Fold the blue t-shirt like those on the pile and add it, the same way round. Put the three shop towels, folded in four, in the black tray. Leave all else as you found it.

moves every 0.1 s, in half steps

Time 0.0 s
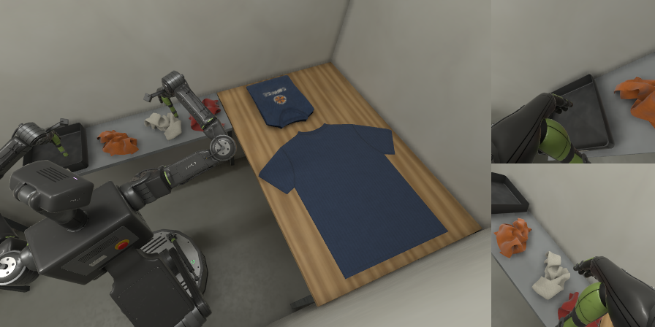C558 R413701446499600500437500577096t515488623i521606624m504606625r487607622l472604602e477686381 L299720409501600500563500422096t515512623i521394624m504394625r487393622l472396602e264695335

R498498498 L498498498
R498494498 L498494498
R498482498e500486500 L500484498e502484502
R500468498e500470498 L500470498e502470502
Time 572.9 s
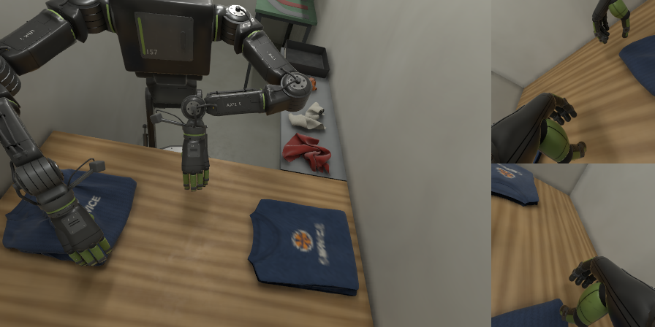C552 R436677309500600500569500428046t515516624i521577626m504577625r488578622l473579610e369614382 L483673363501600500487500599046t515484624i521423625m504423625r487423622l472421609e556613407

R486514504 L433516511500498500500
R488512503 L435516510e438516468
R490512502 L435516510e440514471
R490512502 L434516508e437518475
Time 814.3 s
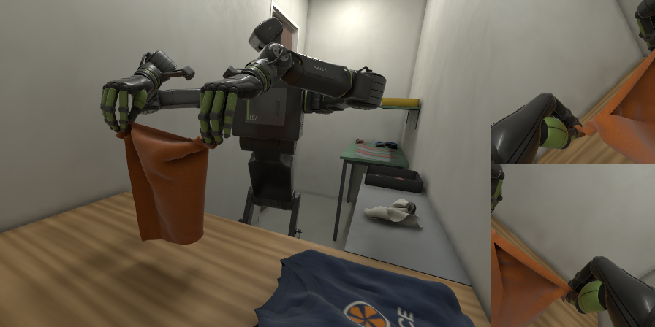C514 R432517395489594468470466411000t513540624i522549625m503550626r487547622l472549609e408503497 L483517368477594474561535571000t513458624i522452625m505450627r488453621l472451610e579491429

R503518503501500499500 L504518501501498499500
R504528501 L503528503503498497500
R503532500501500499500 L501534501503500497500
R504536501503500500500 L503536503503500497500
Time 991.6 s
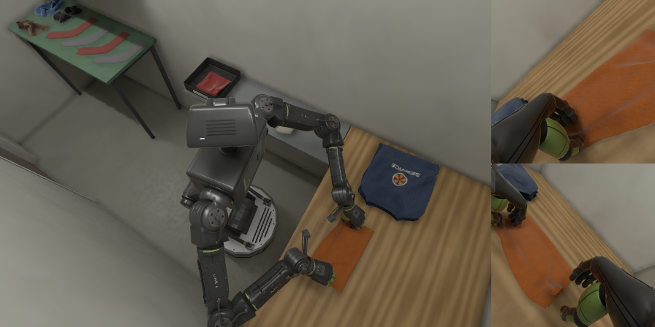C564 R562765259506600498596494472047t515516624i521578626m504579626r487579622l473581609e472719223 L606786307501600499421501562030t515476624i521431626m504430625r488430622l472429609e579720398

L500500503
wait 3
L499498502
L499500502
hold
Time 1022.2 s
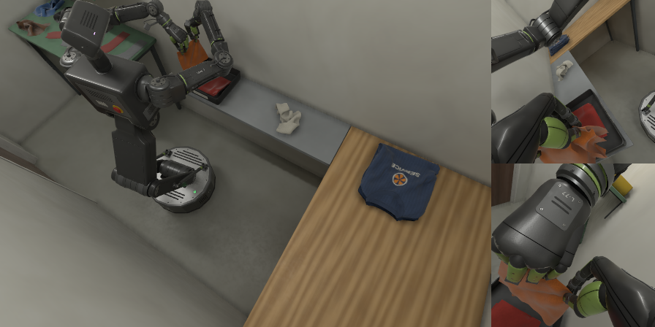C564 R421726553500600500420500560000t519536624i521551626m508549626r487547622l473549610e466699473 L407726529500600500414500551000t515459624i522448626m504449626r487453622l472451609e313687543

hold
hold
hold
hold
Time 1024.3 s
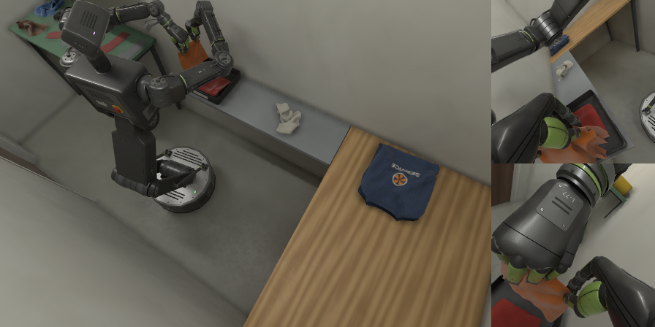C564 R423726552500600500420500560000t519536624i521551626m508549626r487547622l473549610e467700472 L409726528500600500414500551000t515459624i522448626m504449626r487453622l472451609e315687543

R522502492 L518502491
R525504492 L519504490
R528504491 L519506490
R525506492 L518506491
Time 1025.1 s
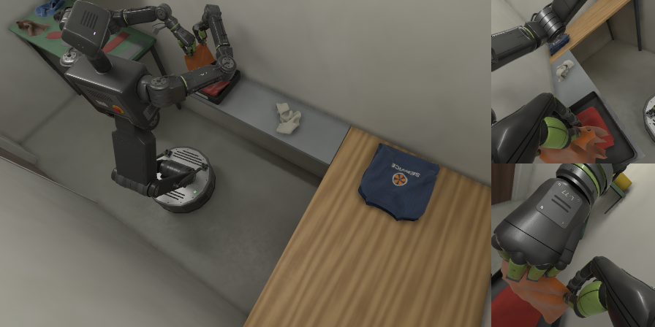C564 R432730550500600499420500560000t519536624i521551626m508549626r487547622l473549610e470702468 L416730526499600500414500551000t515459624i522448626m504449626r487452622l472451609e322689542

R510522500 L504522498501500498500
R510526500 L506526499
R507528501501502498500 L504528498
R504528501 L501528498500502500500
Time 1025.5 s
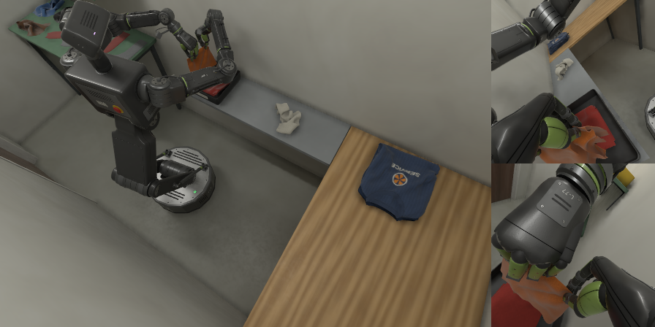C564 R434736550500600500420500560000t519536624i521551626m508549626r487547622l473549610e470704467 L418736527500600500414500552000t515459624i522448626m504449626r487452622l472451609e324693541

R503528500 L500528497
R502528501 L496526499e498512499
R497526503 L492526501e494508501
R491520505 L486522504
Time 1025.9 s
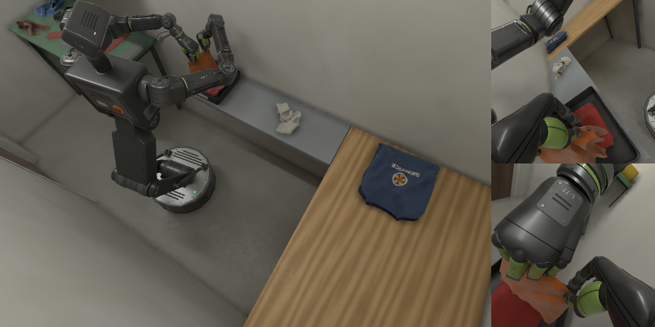C564 R434742551500600500420500560000t519536624i521551626m508549626r487547622l473549610e470707466 L418742527500600500415500552000t515459624i522448626m504449626r487452622l472451609e324695541

R485516509 L482518506
R483510512 L481510508
R480508512 L477508510
R479502514 L476504511
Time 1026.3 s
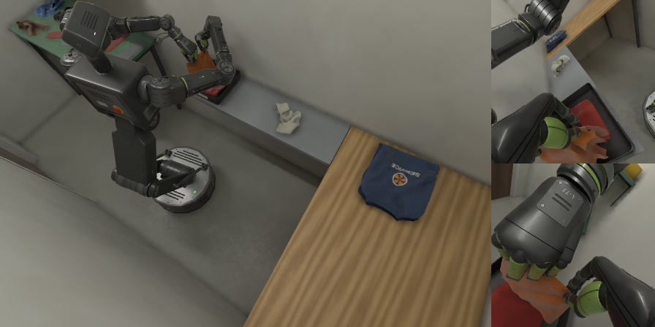C564 R430745553500600500420500560000t519536624i521551626m508549626r487547622l473549610e468709468 L415745529500600500415500552000t515459624i522448626m504449626r487452622l472451609e321697541

R479500514 L476502511
R483498512e489494514 L477500510
R485498509e490492515 L481500508
R491498505
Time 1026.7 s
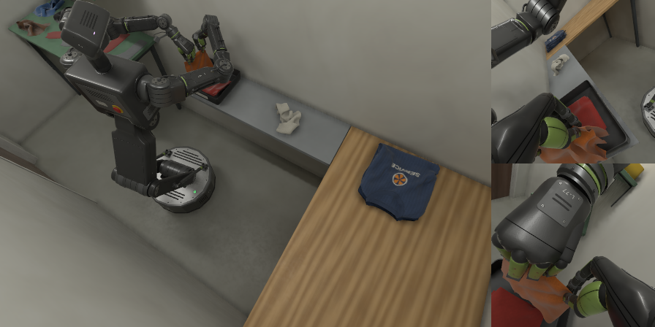C564 R426745555500600500420500560000t519536624i521551626m508549626r487547622l473549610e466708471 L411745532500600500415500552000t515459624i522448626m504449626r487452622l472451609e317697542

hold
hold
R500496500
hold
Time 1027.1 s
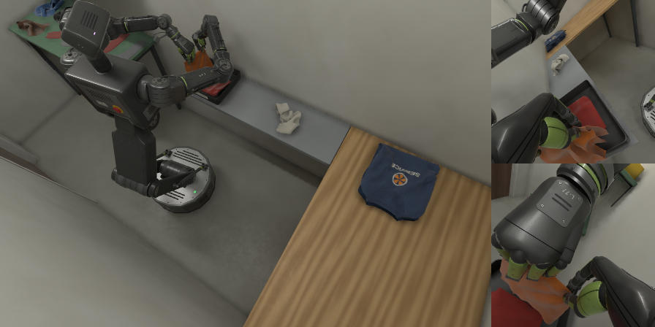C564 R426745555500600500420500560000t519536624i521551626m508549626r487547622l473549610e465708471 L411745532500600500415500552000t515459624i522448626m504449626r487452622l472451609e317698542

hold
hold
hold
hold
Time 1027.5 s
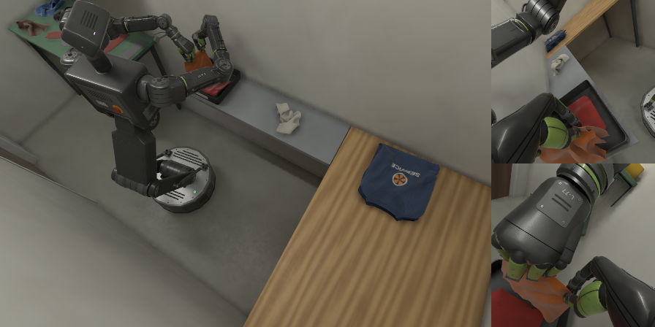C564 R426745555500600500420500560000t519536624i521551626m508549626r487547622l473549610e465708471 L411745532500600500415500552000t515459624i522448626m504449626r487452622l472451609e317698542

hold
hold
hold
hold
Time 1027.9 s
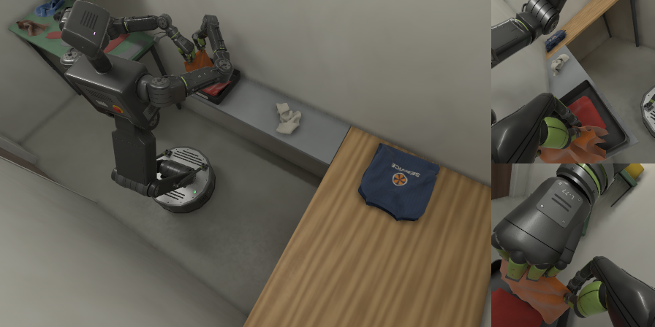C564 R426745555500600500420500560000t519536624i521551626m508549626r487547622l473549610e465708471 L411745532500600500415500552000t515459624i522448626m504449626r487452622l472451609e317698542

R504498495 L499498494
R508498493 L503498493
R513500490 L508502491500498500500
R514502489 L512504489
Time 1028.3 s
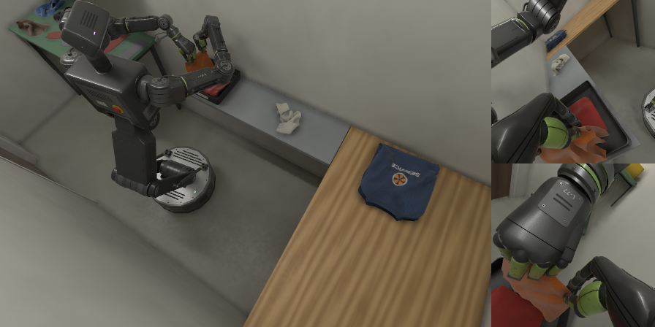C564 R428746554500600500420500560000t519536624i521551626m508549626r487547622l473549610e466708470 L412745531500600500415500552000t515459624i522448626m504449626r487452622l472451609e318698542

R514506489 L512508489
R513510490 L510512488
R509514492 L508516491
R509518492 L506518492
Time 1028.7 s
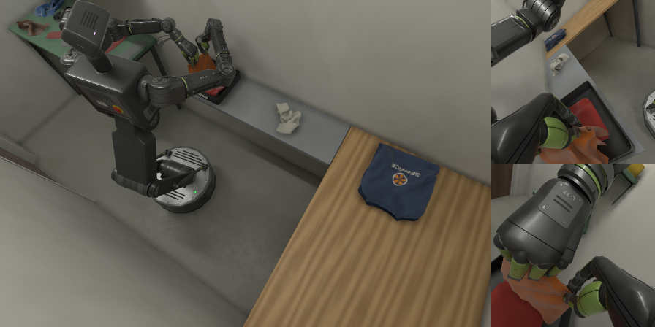C564 R431749552500600500420500560000t519536624i521551626m508549626r487547622l473549610e468710467 L416749529500600500414500552000t515459624i522448626m504449626r487452622l472451609e321699541

R510516490 L508516491
R513510490 L510510488
R514504489 L513506487
R516504487 L514504486
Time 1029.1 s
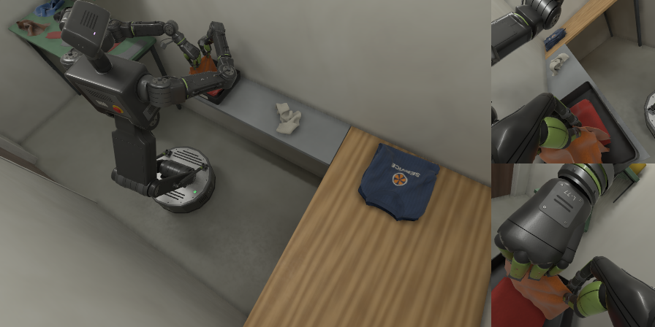C564 R434751550500600500420500560000t519536624i521551626m508549626r487547622l473549610e469711465 L418751527500600500414500552000t515459624i522448626m504449626r487452622l472451609e324701540

R517504485 L515504484
R520504485 L518504484
R520502485 L518504484
R517504485 L514506486
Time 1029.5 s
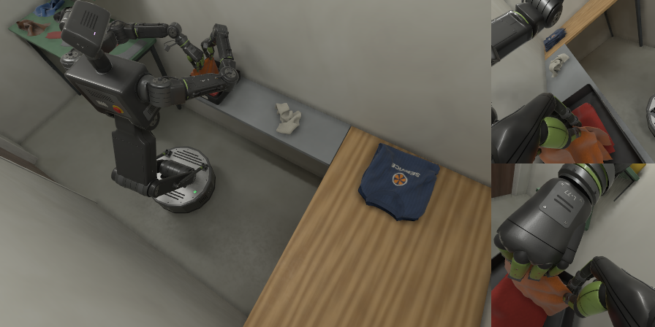C564 R439753547500600500420500560000t519536624i521551626m508549626r487547622l473549610e471712462 L423753524500600500414500552000t515459624i522448626m504449626r487452622l472451609e328702539

R516506487 L514506486
R516506487 L514508486e518500494
R516506487 L514508486
R516508487 L513508487
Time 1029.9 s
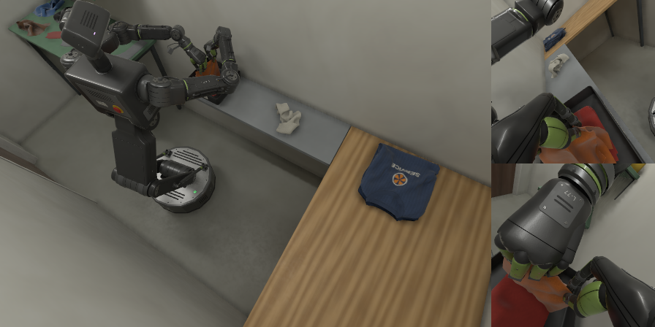C564 R442755544500600500420500560000t519536624i521551626m508549626r487547622l473549610e473713458 L427755521500600500414500552000t515459624i522448626m504449626r487452622l472451609e332702538

R514510489 L513510487
R514510489 L513512487
R513510490 L512512489
R510510490 L509510489
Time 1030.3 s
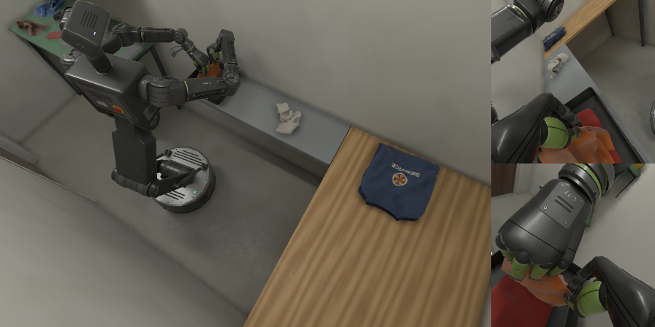C564 R446757542500600500420500560000t519536624i521551626m508549626r487547622l473549610e474714456 L430757519500600500414500552000t515459624i522448626m504449626r487452622l472451609e335704536

R509506492502500501500 L508506491
R505504494 L503506493
R503502497500500500500
hold
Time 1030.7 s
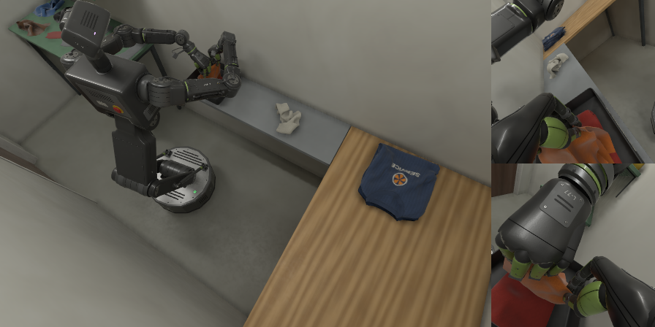C564 R447759541500600500420500560000t519536624i521551626m508549626r487547622l473549610e474714454 L432759518500600500414500552000t515459624i522448626m504449626r487452622l472451609e337704535

hold
R497496500
L497498497
R501498498 L501500496
R504502495 L505504494
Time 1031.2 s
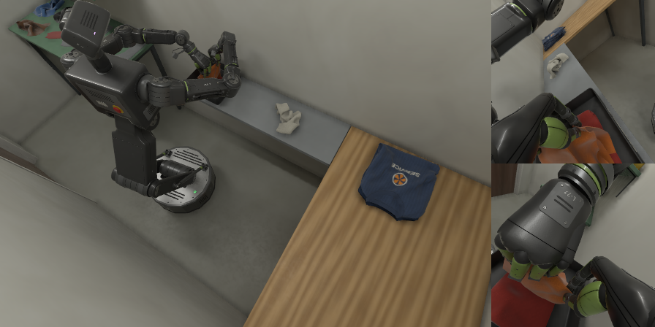C564 R447759541500600500420500560000t519536624i521551626m508549626r487547622l473549610e474714454 L432759518500600500414500552000t515459624i522448626m504449626r487452622l472451609e337705535

R508508491 L506510492
R510510490 L509512489
R512512489 L512514489
R513514487 L513516487
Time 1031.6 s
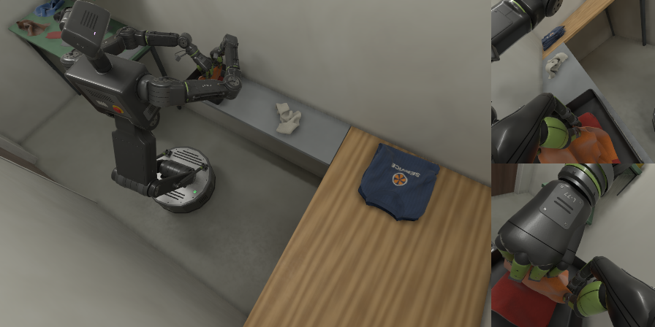C564 R450762539500600500420500560000t519536624i521551626m508549626r487547622l473549610e475715452 L435762516500600500414500552000t515459624i522448626m504449626r487453622l472451609e340706533

R514518489 L513518487
R514518489 L513518487
R513518487 L513518487
R513518487e503500493 L512520489
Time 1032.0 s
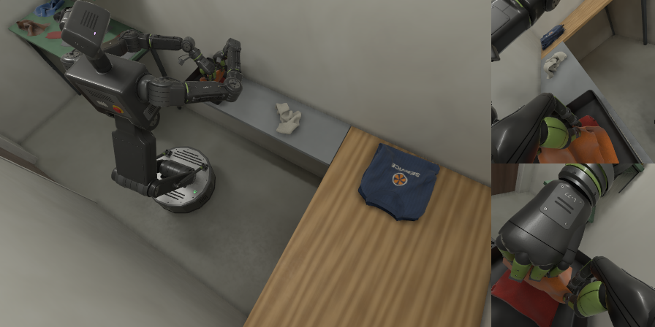C564 R454767536500600500420500560000t519536624i521551626m508549626r487547622l473549610e475717450 L438767513500600500414500552000t515459624i522448626m504449626r487453622l472451609e344709531

R514518489 L512520489
R513516490 L512520489
R512518489 L513520487
R512518489 L512518489
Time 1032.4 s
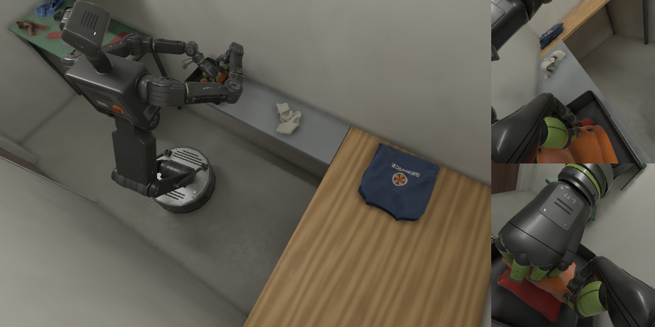C564 R457771534500600500420500560000t519536624i521551626m508549626r487547622l473549610e476717448 L442771511500600500414500552000t515459624i522448626m504449626r487453622l472451609e347711527

R512518489 L510518490
R509516492 L508516491e516504487
R508512493 L506512492
R504508495 L504506495
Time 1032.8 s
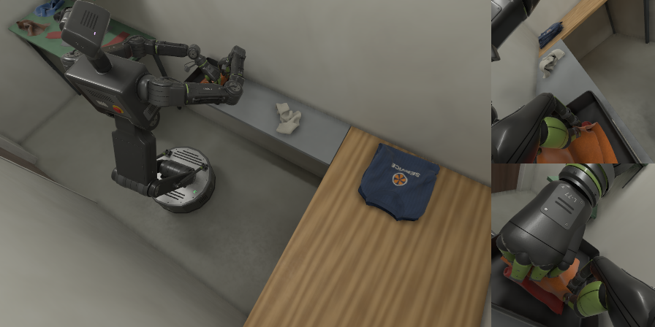C564 R459775533500600500420500560000t519536624i521551626m508549626r487547622l473549610e476719446 L444775510500600500414500552000t515459624i522448626m504449626r487453622l472451609e350712525

L501504496
R498498499
hold
L496498499
R498498499
R500500497 L497500497
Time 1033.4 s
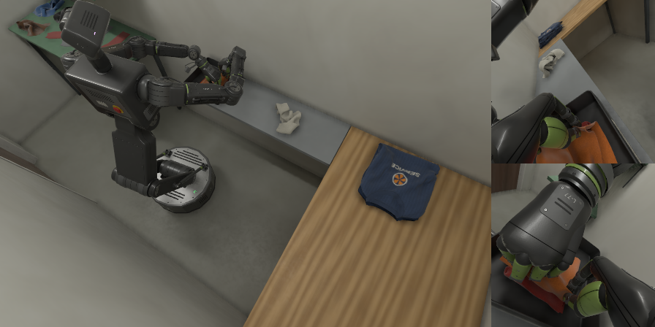C564 R460775533500600500420500560000t519536624i521551626m508549626r487547622l473549610e476719446 L444776510500600500414500552000t515459624i522448626m504449626r487453622l472451609e351713524

R501502496 L501502496
R505506494 L503504493
R508510493 L505508491
R508512493500500497500 L505510491
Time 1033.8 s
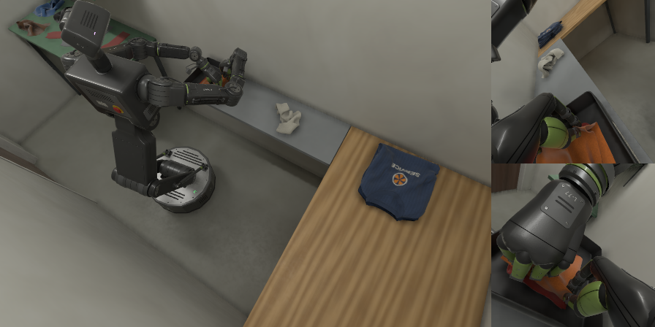C564 R461777531500600500420500561000t519536624i521551626m508549626r487547622l473549610e476719446 L446777508500600500414500552000t515459624i522448626m504449626r487453622l472451609e352714523

R505510494 L503512493501500498500
R505510494 L503512493
R505512494 L505512494
R504510495 L504508495500500500500
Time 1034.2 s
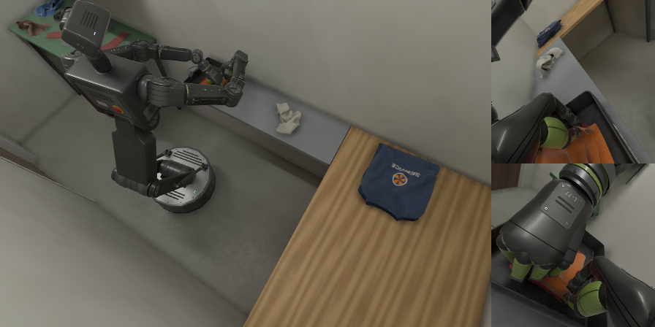C564 R463780530501600500420501560000t519536624i521551626m508549626r487547622l473549610e475720445 L447780507500600500414500552000t515459624i522448626m504449626r487453622l472451609e354716521

R503506497 L501506496
hold
hold
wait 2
Rt501533484i498481491m497489494
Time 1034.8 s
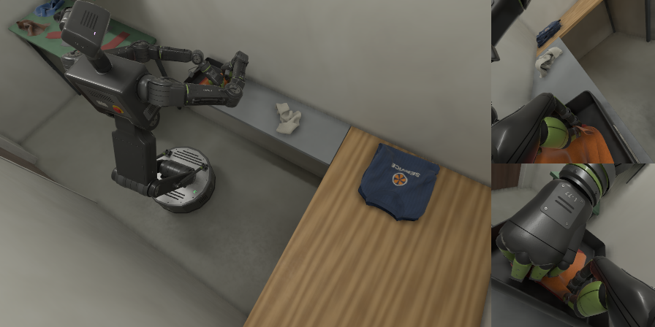C564 R463781530501600500420501560000t519536624i521551626m508549626r487547622l473549610e475721445 L448781507500600500414500552000t515459624i522448626m504449626r487453622l472451609e355716520

Rt500527488i499485493m497493495r500504500l499504500 Lt503472486i497517492m501506496r500497500l500497500
Rt498510497i500501499m497503499r500510500l498511500 Lt501492495i499502497m500495498r500490501l499489501
Rt496494500i498513501m499511500r500514500l499517500 Lt500510499i498488500m500487499r500486500l500483500
Rt496490501i497513500m499515500r500515500l500515500 Lt500515501i495487500m500488500r500486499
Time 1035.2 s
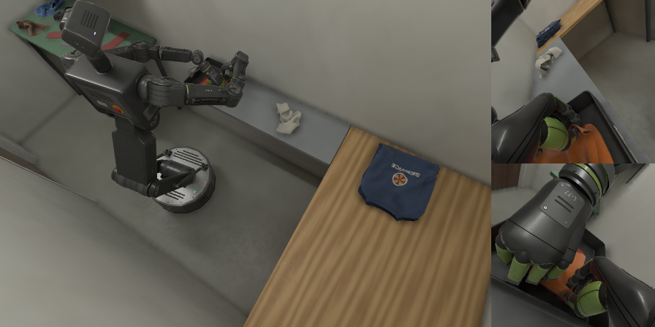C564 R463781530501600500420501560001t518538624i523554626m505553626r487554622l471556610e475721445 L448781507500600500414500552000t514458623i524447625m504444625r487446623l472444610e355716520

Rt497487501i498514499m499514499r500511500 Lt501517502i497486500m500489501r500490499l501494499
Rt499494500i499506499m499507499l501504500 Lt500508501i499494500m500493501l500496500
Rt500499500i500502500m500501500 Lt500502500m500494501l500497500
Ri500499500 Lt500499500m500496500r500499500
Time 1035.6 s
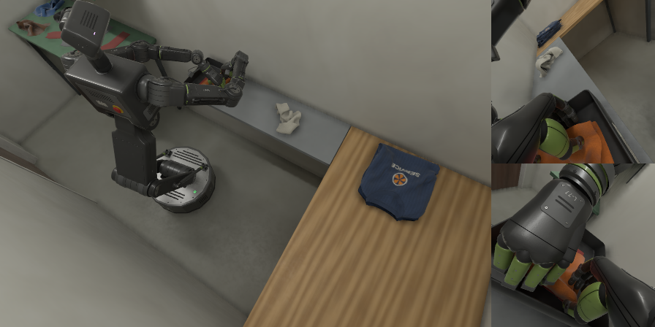C564 R463781530501600500420501560025t515527624i521567625m504567625r487567622l472569610e475721445 L447781507500600500414500552025t515474624i521433626m504435625r487434622l472432609e355716520

hold
hold
Lm500496501
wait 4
R497492497 L501492496
R497488497 L502488494
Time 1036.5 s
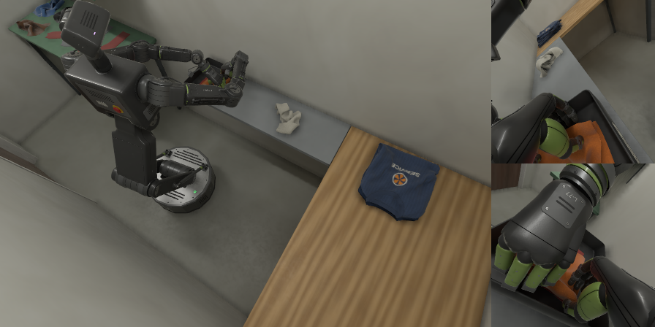C564 R463780530501600500420501560024t515527624i521567625m504566625r487567622l472569610e475721445 L448781507500600500414500551025t515473624i521433626m504433625r487433622l472431609e355716520

R498480499502500501500 L502480494m500497501
R498476499 L501474493
R497474497 L498472496502502501500
R497474497 L496474499
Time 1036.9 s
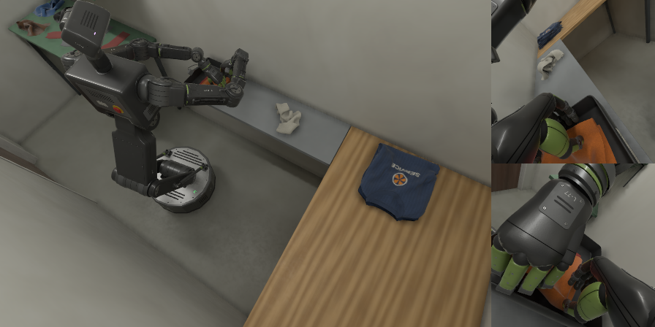C564 R463776530500600501420500560024t515527624i521567625m504566625r487567622l472569610e476719444 L448776506500600500415500552026t515473624i521433626m504431626r487433622l472431609e355714521

R497474500 L496474499m500502500
R496474502499500502500 L494474501m500503500
R493472502 L494472501
R493474502500500500500 L493474502
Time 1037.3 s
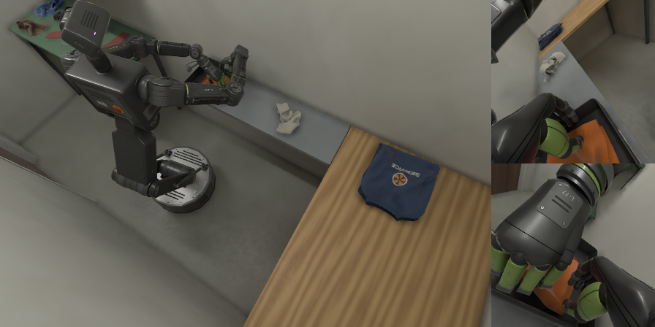C564 R463771530499600500420499560024t515527624i521567625m504566625r487567622l472569610e477717444 L448771507500600501415499552025t515473624i521433626m504433626r487433622l472431609e354711523

R494480501 L494480501e498486506
R497486500 L494486501e499488504
R497490500 L496490499
hold
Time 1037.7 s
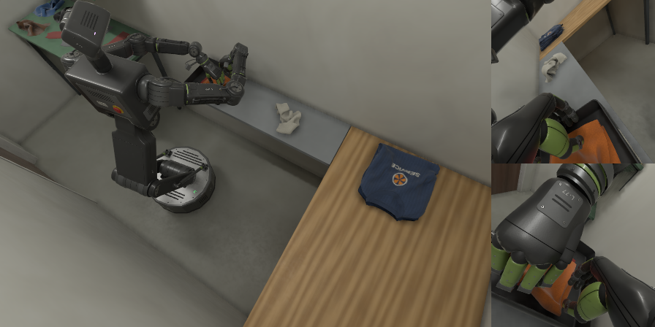C564 R463769531500600500420500560024t515527624i521567625m504566625r487567622l472569610e477717444 L447769507500600501415499552025t515473624i521433626m504433626r487433622l472431609e353709524

hold
hold
R497488497500502500500 L492488501500498500500
R500476497500504500500 L486476501500494500500
R502464494501506498500 L481464505498492499500
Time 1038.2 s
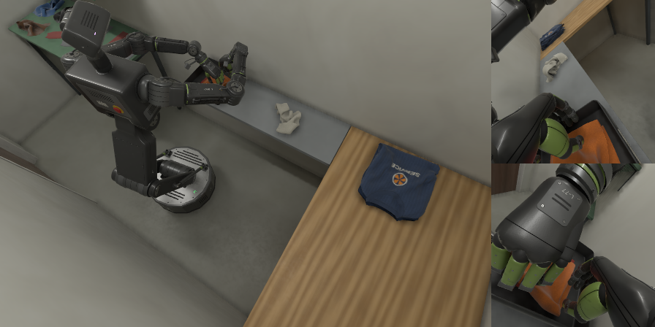C564 R463766531499600500421499561024t515527624i521567625m504566625r487567622l472569610e478716444 L446766507499600500414499551025t515473624i521433626m504433626r487433622l472431609e352708526

R505458491501510498500 L479458506498490499500
R506452489500512500500e514476486 L475454508500488500500
R507450488500512500500 L475450505500488500500
R511450486500514500500 L475452505500488500500
